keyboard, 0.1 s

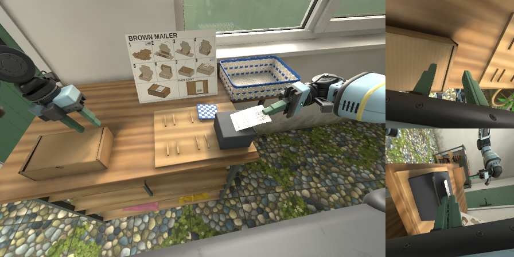R 245 352 360, -92 24 -32, -24 -97 -3, 0. L -325 355 304, 26 96 3, 95 -26 18, 48. Base. Head -10 50. Camera 476, 0 77 64, 100 0 0

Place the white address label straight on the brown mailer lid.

R> a5 r11 w1 e1
